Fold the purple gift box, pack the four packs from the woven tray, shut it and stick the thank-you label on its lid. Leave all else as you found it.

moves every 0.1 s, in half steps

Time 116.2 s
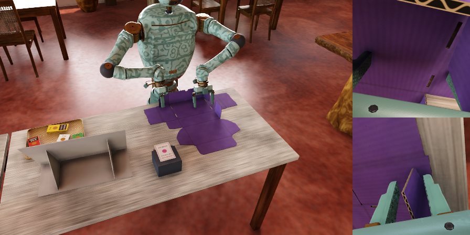C539 R477753590509596472470529591036e403688589 L545754595510595470595499531110e593667644

R545504458520500506500
R561504467525500509500
R569504485529500509500
R571502503528500508500
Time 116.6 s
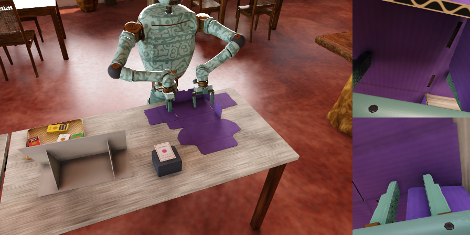C539 R490754582503600491469509595036e417686584 L545754595510595470595499531110e593667644

R563502522518500505500
R555500541508500502500
R540500553
R524500562500500500500
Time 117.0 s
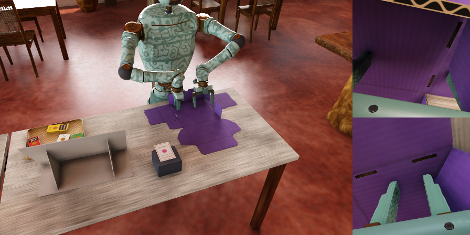C539 R501755590500600500469500595035e430687583 L545754595510595470595499531110e593667644

R512500554
R503500529
R494500490
R482502445
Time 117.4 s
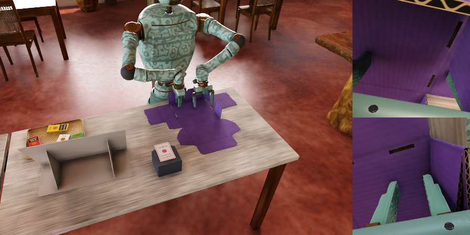C539 R502755595500600499469501595035e431688584 L545754596510595470595499531110e593667644

R464500422496500498500
R443498433490500497500
R426494456482500495500
R418484470473500490500
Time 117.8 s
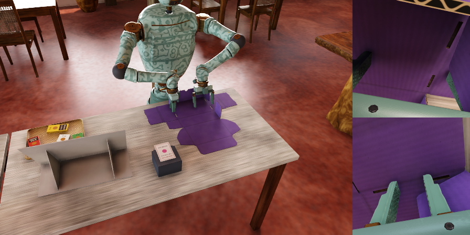C539 R491754582502600493469508595036e418686584 L545754596510595470595499531110e593667644

R434478472478512491534
R471478469492534494500
R504482463505550496500
R515484463511556497500 L500506500
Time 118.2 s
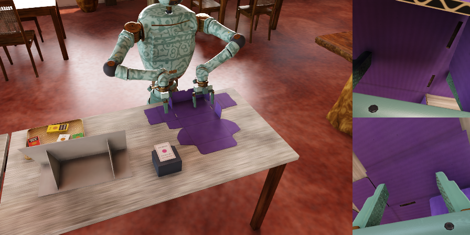C539 R483750575505599484491517598070e409683585 L545754596510595470595499531110e593667644

R513484464511558497500
R513484464511558497500
R513484464510558494500
R514484465510556494500
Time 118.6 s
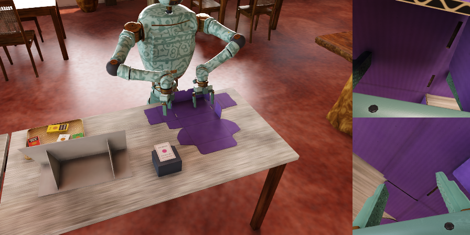C539 R486747567502599490534509594070e413681583 L545754596510595470595499531110e593667644

R515482463510556494500
R514484465510556494500
R514486465510556494500
R513488462511556497500
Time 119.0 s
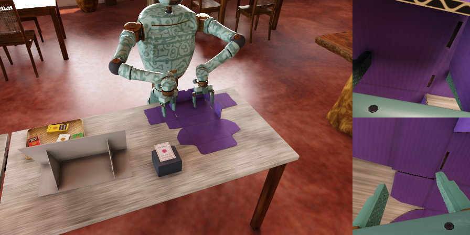C539 R489744559504600496570500571070e418678582 L545754596510595470595499531110e593667644

R513492462511558497500
R513500462510558494500
R510524469507548495500
R505560478504530497500
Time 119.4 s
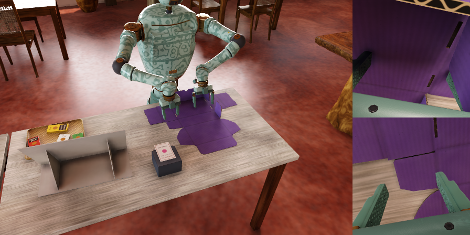C539 R491745551506600502593494537070e423678581 L545754596510595470595499531110e593667644

R499576488501514498500
R497560496
R499534502
R499514502
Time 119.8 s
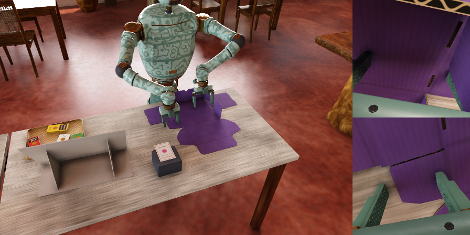C539 R491757550507600502595493531070e426684583 L545754596510595470595499531110e593667644

hold
hold
R513502505500494500500 L500506500498498499500
R523498508500490500500
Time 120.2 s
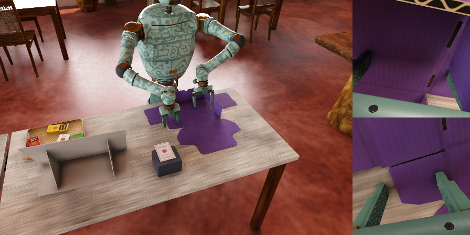C539 R492757550506600502595493532070e426684583 L545754596511595470595499531109e593667644

R521498507 L500508500498500499500
R511498506
R505496503501498498500
R505492503
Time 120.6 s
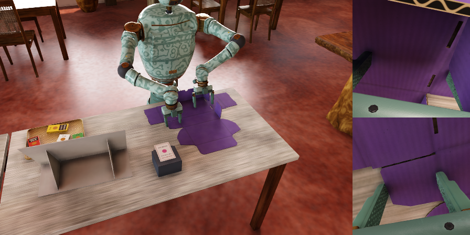C539 R494757551506600502594493535070e429685582 L545754596511595470595499530109e593667644

R504484505
R506476506
R508470506
R512466507
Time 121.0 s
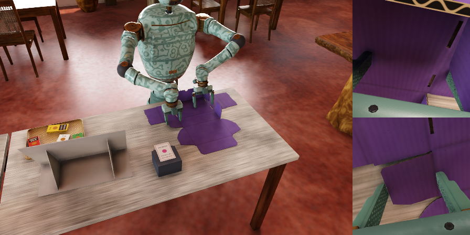C539 R495752551506600502593493535070e428682582 L545754596511595470595499530109e593667644

R516466508
R511472506501500498500
R485486494506500485500
R463504485511500472500
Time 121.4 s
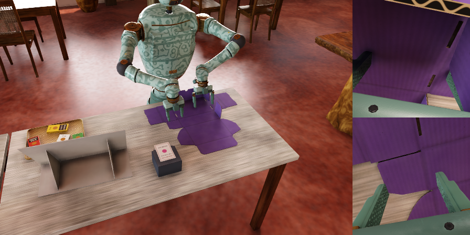C539 R496747552511599504593488535070e426680581 L545754596510595470595499530109e593667644

R465522486513500466500
R485530494514500465500
R496524498513500464500
R503510499511500467500
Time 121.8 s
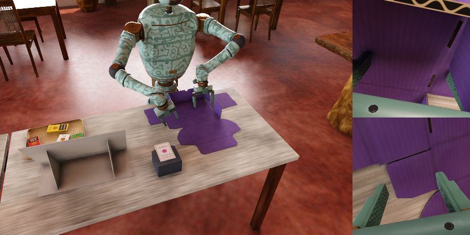C539 R492752550536592514586461532070e415688585 L545754596510595470595499530109e593667644

R512500504506500480500
R520498509
R520488509501500498500
R513478505
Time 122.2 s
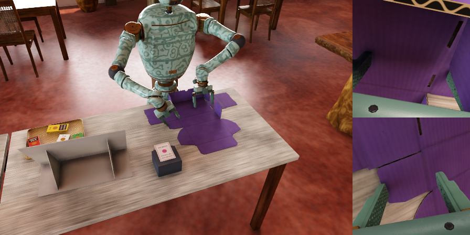C539 R495751551544588516582453531070e414690586 L545754596510595470595499530109e593667644

R513470505499500506500
R520468509496500512500
R529468513494500515500
R533470515493500517493
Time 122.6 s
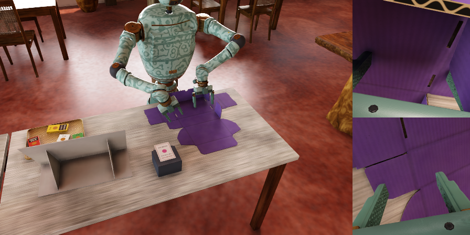C539 R499745553538591514586459532070e418685584 L545754596511595470595499530109e593667644

R539474516494500515500
R543480516495500513487
R542490515
R539496516499500502492
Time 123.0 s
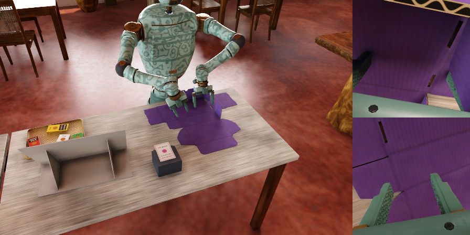C539 R508740556529595511589469533055e427681582 L545754596510595470595499530109e593667644

R539506516500500500500
R539516516500500500493
R535526514
R530530511
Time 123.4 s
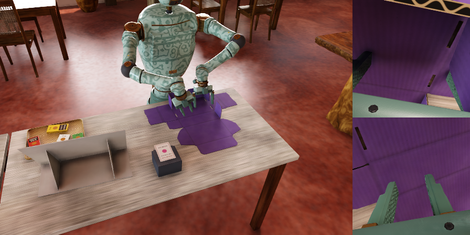C539 R517744560529595511589469533040e434683582 L545754596511595470595499530109e593667644

R525532509
R521534507
R515536506
R510534503
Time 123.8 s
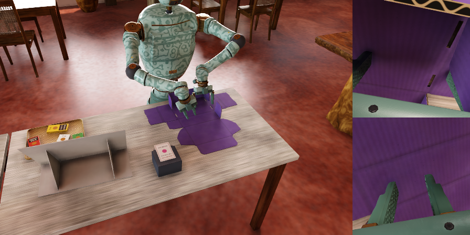C539 R521751561529595511589469533040e439687584 L545754596510595470595499530109e593667644

R505522503
R500502500499500502500
R488474496496500512500e503470490
R479452493491500520500
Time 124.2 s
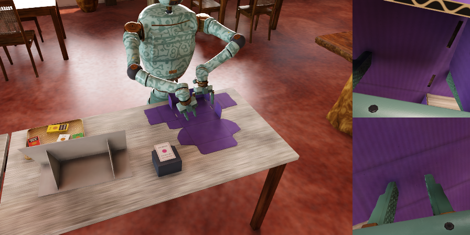C539 R521752561526596510590472534040e441686584 L545754596510595470595499530109e593667644

R462450487489500528500
R447466476489500533497
R440488446489500528500
R446508419490500519497
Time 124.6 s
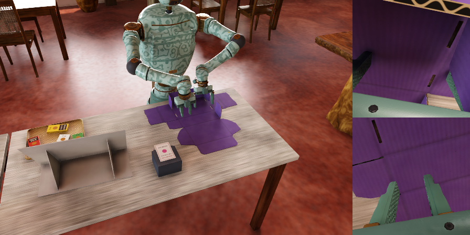C539 R511744555506600502593494535037e442678581 L545754596511595470595499530109e593667644

R473512415477502506500
R503506429467502494500
R512500461475500491500
R506500485
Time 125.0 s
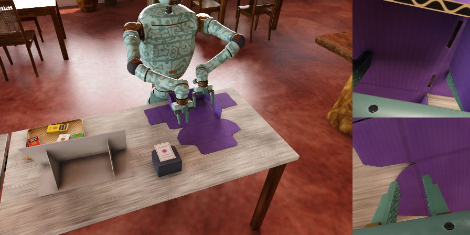C539 R509746541506599485594500535034e442678582 L545754596510595470595499530109e593667644

hold
R500500500
R493498505502500501536
R455494528513498500500
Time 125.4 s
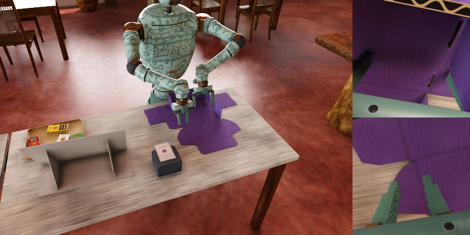C539 R508746541506599484594500535039e441678582 L545754596510595470595499530109e593667644

R420496553528498499500
R423526547528498499500
R445558532521500500500
R474558515
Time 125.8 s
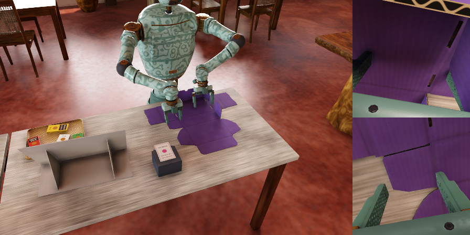C539 R495750549507600500593493536070e427681582 L545754596511595470595499530109e593667644

R493540505
R502518501
hold
hold
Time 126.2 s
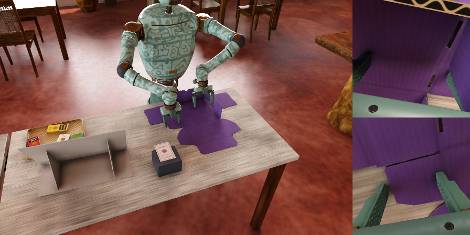C539 R493757550507600502593493535070e427684582 L545754596510595470595499530109e593667644

hold
R505500503
R512500507
R512500507
hold
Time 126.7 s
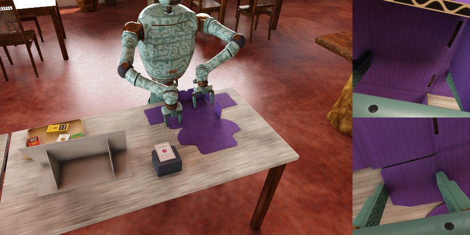C539 R495757551507600502593493535071e429684582 L545754596510595470595499530109e593667644

R505498503
hold
R505496503
R505492503
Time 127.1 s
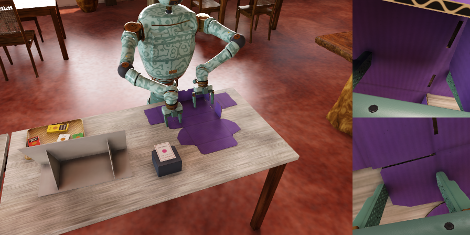C539 R495757551506600502593494535071e429684582 L545754596511595470595499530109e593667644

R507484504
R507476504
R511470506
R514466507
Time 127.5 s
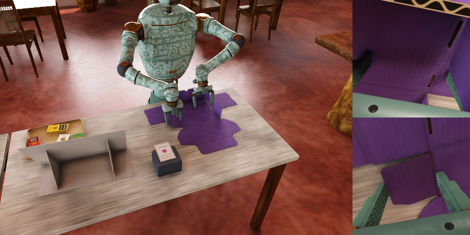C539 R496751551506600502593494535071e428682582 L545754596511595470595499530109e593667644

R518466509e506476494
R514470507502500496500
R492486498507500483500
R468504488511498470500
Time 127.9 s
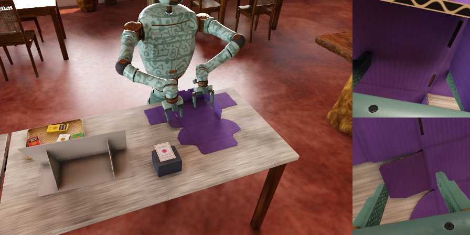C539 R495747551514599505592485535070e426679581 L545754596511595470595499531109e593667644

R465522486514498465500
R481528492513500466500
R495520497509502480500
hold
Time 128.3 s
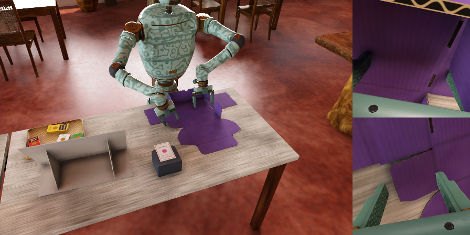C539 R492752550532594512588465533070e416685584 L545754596511595470595499530109e593667644

hold
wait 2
R500502500
hold
R498502499
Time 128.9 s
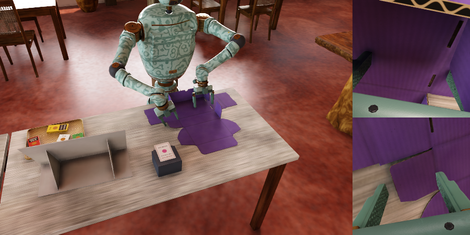C539 R492752550532594512588465533070e416686584 L545754596511595470595499530109e593667644

hold
hold
hold
R504500500505498487500
